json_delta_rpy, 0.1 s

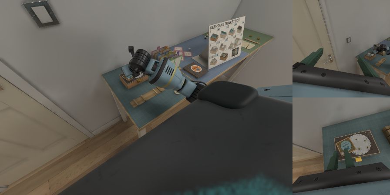R 631 -237 124, 67 2 -74, 2 -100 0, 20. L 338 433 551, 87 -48 -7, -47 -79 -39, 110. Base. Head -34 53. Camera 161 -42 534, 50 -34 -80, -56 -83 0

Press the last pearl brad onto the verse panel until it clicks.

{"right": {"position": {"x": -2.3, "y": -9.1, "z": 13.5}, "rotation": {"roll": 0.0, "pitch": 0.0, "yaw": -0.7}}}
